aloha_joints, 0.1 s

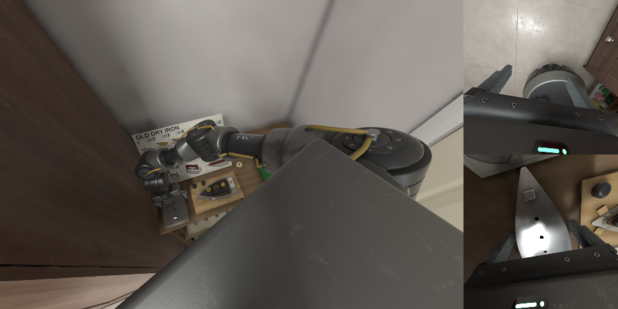R joints 62 -5 -102 53 -65 -17 -13, 493 -3 843, 0 0 -100, -33 -94 0, 110. L joints 0 4 129 38 3 -41 118, -57 452 569, 0 0 -100, 93 -36 0, 110. Torso joints 923. Base. Head -40 55. Camera 106 -46 1608, 44 -37 -82, -64 -77 0
[-0.002, 0.063, 2.247, 0.664, 0.047, -0.715, 2.062, 1.00, 1.080, -0.094, -1.781, 0.926, -1.139, -0.294, -0.228, 1.00, 0.923, 0.000, 0.000, 0.000, -0.697, 0.959]

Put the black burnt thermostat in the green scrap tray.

[-0.002, 0.063, 2.247, 0.663, 0.047, -0.715, 2.062, 1.00, 1.130, -0.053, -1.739, 1.063, -1.231, -0.312, -0.152, 0.63, 0.923, 0.000, 0.000, 0.000, -0.697, 0.959]
